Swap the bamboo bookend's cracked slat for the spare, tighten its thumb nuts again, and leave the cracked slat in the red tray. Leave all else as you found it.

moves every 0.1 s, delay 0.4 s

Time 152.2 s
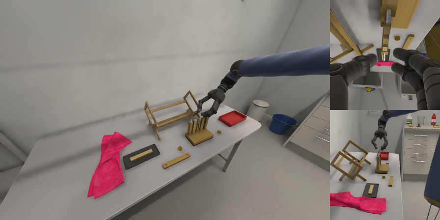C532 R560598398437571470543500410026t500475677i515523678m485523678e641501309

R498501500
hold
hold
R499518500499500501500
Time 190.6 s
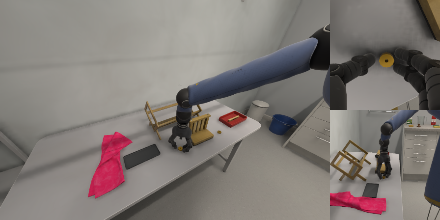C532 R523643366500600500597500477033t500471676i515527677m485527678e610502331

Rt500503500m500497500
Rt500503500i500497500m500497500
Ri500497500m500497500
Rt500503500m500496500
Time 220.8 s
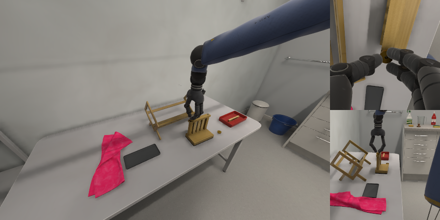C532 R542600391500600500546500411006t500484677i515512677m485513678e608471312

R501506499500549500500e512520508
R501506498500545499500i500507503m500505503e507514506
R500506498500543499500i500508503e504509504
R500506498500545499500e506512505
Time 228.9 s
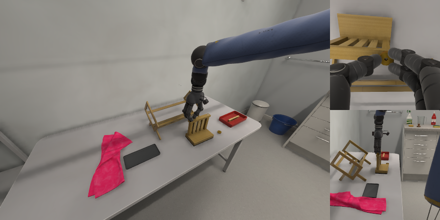C532 R543602390500600500406500465011t500482675i515514677m485518677e620487317

R498501499500545500500m500498500
R499501500500528500500
hold
hold
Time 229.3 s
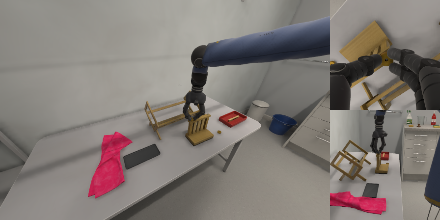C532 R543602390500600500407500537010t500483675i515513676m485518677e623493319

Rt500502500m500496499
R501501501500503499500e498498500
R500501500500518499500e491483495
R500501500500531500500t500501500i500502501m500497499e489478493
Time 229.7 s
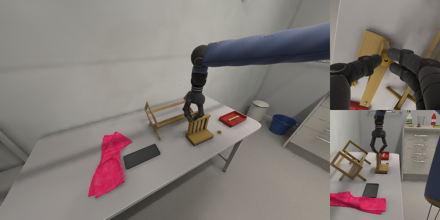C532 R542602389499600500431499572009t500483675i515512676m485519678e624496320

R501501500500523500500i500501501m500499500
Rt500499500i500502500m500501500
Rt500497500i500504501m500502500
R501501500500501499500t500496500i500506501m500503500
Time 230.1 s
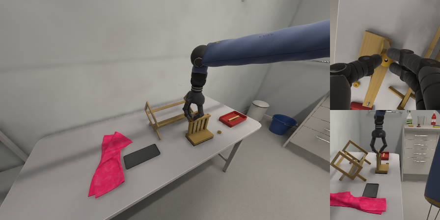C532 R542602389500600500439500579009t500484675i515511676m485519678e622492319

Rt500495500i500507501m500504500
Rt500493500i500514502m500506500
Rt500494501i500517503m500505500
Ri500519504m500504500
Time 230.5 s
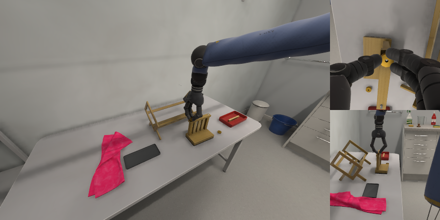C532 R542602389499600500456500590010t500483675i515510675m485521678e622489318

R500500501t500498501i500519505m500502500
Ri500519505
Ri500503501m500498500
Ri500494499m500497500
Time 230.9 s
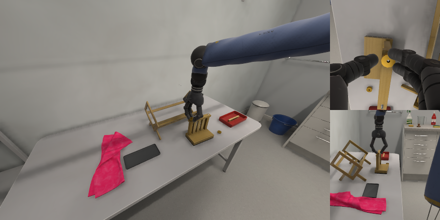C532 R542602389500600500456500590023t500475675i515516674m485527678e621489318

Rt500499500i500492499m500497500
hold
R500496499500499500500i500497500m500498500
R504482500500493500500e498484491
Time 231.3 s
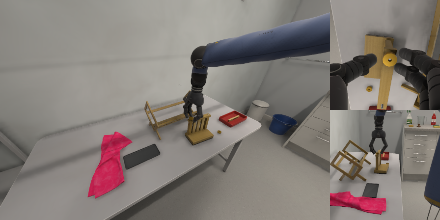C532 R543602389500600500457500590035t500474676i515534679m485529678e621489318

R511469502500484500500t500499500i500501500m500499500e492465480
R521472504501473500500m500501500e496468478
R531484506501464500500t500499500e504481482
R536493508500460500500e507489486
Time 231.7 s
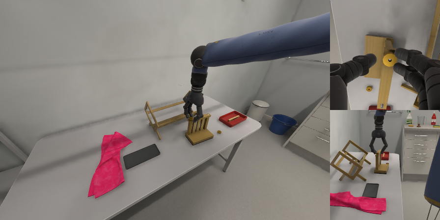C532 R543602389500600500456500590031t500473676i515526678m485527678e621489318

R534498508500458500500e501486487
R531500507501458499500e497485488
R529500506501457499500e498488490
R530503505501457499500e500493493
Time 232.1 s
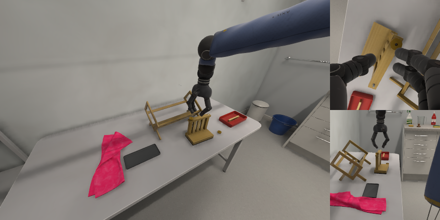C532 R552592392500600500425500567032t500472676i515527678m485526678e620476309

R531507506501456499500e500495495
R530510506500456499500e499497498
R529512506500456499500e498497499
R529514506501456500500e498498500
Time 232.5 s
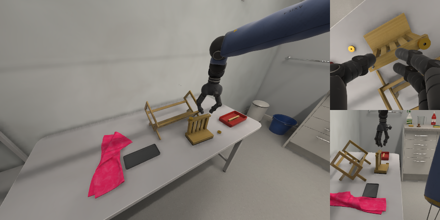C532 R567592395499600500400499508033t500472676i515527678m485527678e620469303

R530519506501457500500e499502503
R532528506501459499500
R532537507501465499500e513523512
R528546506501480500500e534545516
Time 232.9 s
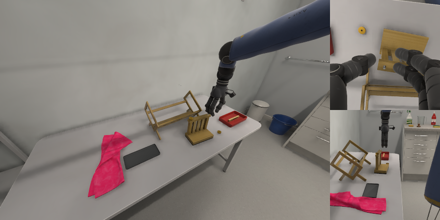C532 R581597397500600499417499444033t500472676i515527678m485527678e619467301

R523551504e546562517
R515550502e543564515
R506541500e533558513
R500521499e517534508
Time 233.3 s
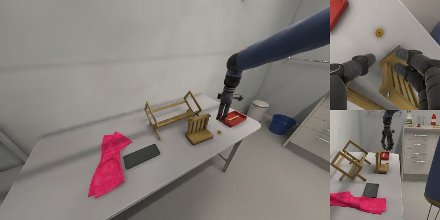C532 R595609401500600499465499406033t500472676i515527678m485527678e621471303

R498505499e505513504
Re500504502
hold
R500502500e502508503
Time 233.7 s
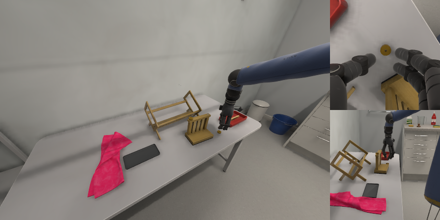C532 R602631402499600500470499405033t500472676i515527678m485527678e638496308

R499513500e509524506
R497523499500500499500e514537508
R498523499e511534508
R498514500e507523505
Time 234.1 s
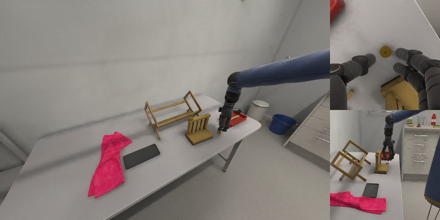C532 R602632402500600500470500405033t500472676i515527678m485527678e640498309

R498507499e506518503
R498504499e505515502
R499502499
Ri500499500
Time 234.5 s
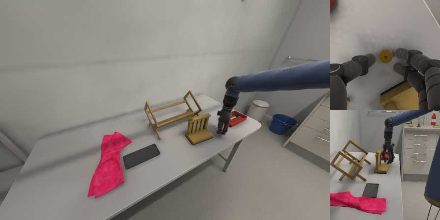C532 R602641402500600500470500405033t500472676i515527678m485527678e644509311

Rt500509500i500491500m500491500
Rt500511500i500489500m500489500
Rt500512500i500489500m500488500
Rt500501500i500499500m500500499
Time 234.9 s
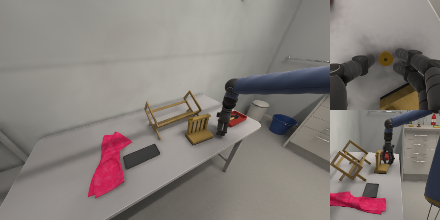C532 R602643402500600500470500405032t500472676i515527678m485526678e646514312

Rt500503498i500499499m500500499
R499503499t500505497i500497498m500498498
Rt500506497
Rt500506498i500495499m500495499
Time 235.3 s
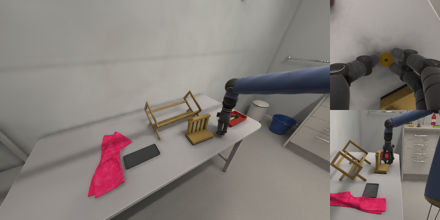C532 R602643402500600500470500405017t500479677i515519678m485518678e646514312

hold
Rm500496499
hold
R499494499500499501500
